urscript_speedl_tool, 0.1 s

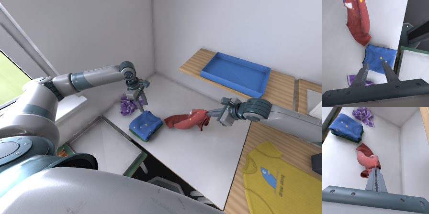R 279 554 380, -24 83 51, 57 -30 76, 4. L -106 583 450, 19 98 -7, -28 -1 -96, 50. Base. Head 18 52. Camera 1593, 0 79 61, 100 0 0

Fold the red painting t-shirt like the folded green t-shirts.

speedl(in_tool([0.000, 0.000, 0.000, 0.00, 0.00, 0.00]), a=5) # right
rq_move(254) # right
speedl(in_tool([0.000, 0.000, 0.000, 0.00, 0.00, 0.00]), a=5) # left
rq_move(155) # left
set_base([0.000, 0.000, -0.55])
set_head([0.00, 0.00])
